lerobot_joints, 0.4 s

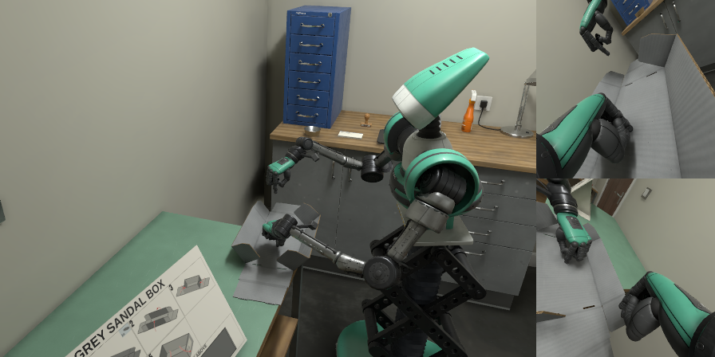R joints 21 36 -6 110 59 -70 -20, 524 -212 123, 17 14 -98, 76 61 22, 0, tips 21 44 81, 17 48 124, 6 43 74, -10 40 66, -22 39 60. L joints 32 21 -34 90 65 -61 -46, 502 1 14, 8 -23 -97, -30 92 -24, 0, tips 21 -43 80, 18 -44 123, 7 -43 75, -10 -41 66, -22 -39 60. Torso joints 263. Base. Camera 438 1374 926, 7 -90 -43, -100 -8 2
{"right_j1.pos": 20.8, "right_j2.pos": 36.3, "right_j3.pos": -5.9, "right_j4.pos": 110.1, "right_j5.pos": 58.7, "right_j6.pos": -69.8, "right_j7.pos": -19.5, "right_grip.pos": 0, "right_thumb_x.pos": 21.2, "right_thumb_y.pos": 44.2, "right_thumb_z.pos": 80.5, "right_index_x.pos": 17.2, "right_index_y.pos": 47.7, "right_index_z.pos": 124.2, "right_middle_x.pos": 6.2, "right_middle_y.pos": 43.4, "right_middle_z.pos": 74.4, "right_ring_x.pos": -10.4, "right_ring_y.pos": 40.1, "right_ring_z.pos": 66.5, "right_little_x.pos": -22.1, "right_little_y.pos": 38.7, "right_little_z.pos": 59.9, "left_j1.pos": 32.4, "left_j2.pos": 20.7, "left_j3.pos": -34.5, "left_j4.pos": 89.5, "left_j5.pos": 65.4, "left_j6.pos": -61.5, "left_j7.pos": -45.7, "left_grip.pos": 0, "left_thumb_x.pos": 20.8, "left_thumb_y.pos": -43.5, "left_thumb_z.pos": 80.4, "left_index_x.pos": 17.8, "left_index_y.pos": -44.4, "left_index_z.pos": 123.3, "left_middle_x.pos": 6.5, "left_middle_y.pos": -43.3, "left_middle_z.pos": 74.7, "left_ring_x.pos": -9.9, "left_ring_y.pos": -40.6, "left_ring_z.pos": 66.3, "left_little_x.pos": -22.3, "left_little_y.pos": -38.7, "left_little_z.pos": 59.7, "t1.pos": 262.9, "forward.pos": 0.0, "left.pos": 0.0, "turn_left.pos": 0.0}

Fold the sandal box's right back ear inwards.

{"right_j1.pos": 45.3, "right_j2.pos": 30.2, "right_j3.pos": -18.0, "right_j4.pos": 80.9, "right_j5.pos": 51.5, "right_j6.pos": -74.8, "right_j7.pos": -20.3, "right_grip.pos": 0, "right_thumb_x.pos": 21.2, "right_thumb_y.pos": 44.3, "right_thumb_z.pos": 80.6, "right_index_x.pos": 16.9, "right_index_y.pos": 47.7, "right_index_z.pos": 124.1, "right_middle_x.pos": 6.2, "right_middle_y.pos": 43.2, "right_middle_z.pos": 74.8, "right_ring_x.pos": -10.4, "right_ring_y.pos": 40.1, "right_ring_z.pos": 66.4, "right_little_x.pos": -21.8, "right_little_y.pos": 39.0, "right_little_z.pos": 60.3, "left_j1.pos": 32.3, "left_j2.pos": 20.4, "left_j3.pos": -34.9, "left_j4.pos": 87.9, "left_j5.pos": 65.1, "left_j6.pos": -61.1, "left_j7.pos": -46.6, "left_grip.pos": 0, "left_thumb_x.pos": 21.3, "left_thumb_y.pos": -44.0, "left_thumb_z.pos": 80.8, "left_index_x.pos": 15.7, "left_index_y.pos": -52.9, "left_index_z.pos": 126.4, "left_middle_x.pos": 6.5, "left_middle_y.pos": -43.3, "left_middle_z.pos": 74.6, "left_ring_x.pos": -9.5, "left_ring_y.pos": -40.4, "left_ring_z.pos": 67.2, "left_little_x.pos": -22.2, "left_little_y.pos": -38.6, "left_little_z.pos": 59.5, "t1.pos": 262.7, "forward.pos": 0.0, "left.pos": -0.1, "turn_left.pos": 0.0}
